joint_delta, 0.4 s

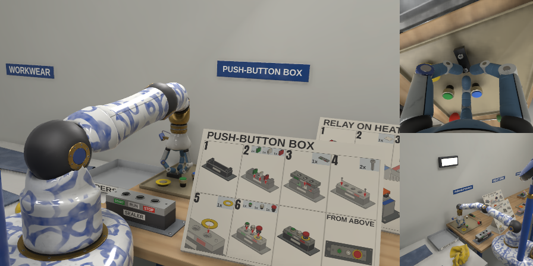R joints 14 78 49 39 -49 76 72, 708 0 26, 0 0 -100, 54 -84 0, 16, tips 0 -16 133, 14 8 132, -14 8 133. Torso joints 581. Base. Camera -470 -409 468, 94 26 -23, 28 -96 3

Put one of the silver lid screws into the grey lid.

R500502498504500493502499t500502500i499500500m502499500 B500500500
